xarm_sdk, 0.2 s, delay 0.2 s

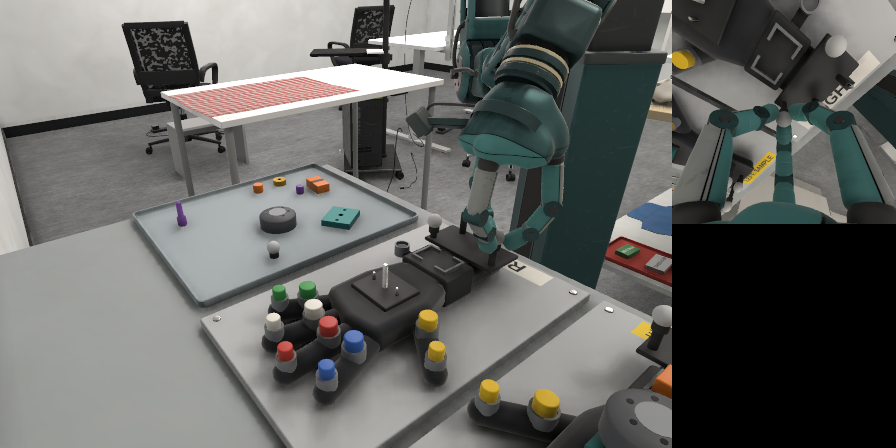R 94 401 86, 0 0 -100, -66 -76 0, 13, tips 0 -15 151, 13 7 152, -12 7 152. Base. Camera 211 845 332, 12 -88 -47, -99 -12 -3
arm.set_servo_cartesian([93.9, 401.0, 86.3, 180.0, 0.1, -41.0])
arm.set_gripper_position(76)
arm.move_thumb(0.0, -15.3, 151.3)
arm.move_index(13.0, 7.5, 151.7)
arm.move_middle(-12.5, 7.2, 151.6)
base.move(0.0, 0.0, 0.0)

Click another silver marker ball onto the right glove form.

arm.set_servo_cartesian([93.9, 401.3, 87.9, 179.9, 0.0, -40.9])
arm.set_gripper_position(107)
arm.move_thumb(0.0, -17.3, 151.3)
arm.move_index(15.0, 8.5, 151.7)
arm.move_middle(-15.6, 8.9, 151.5)
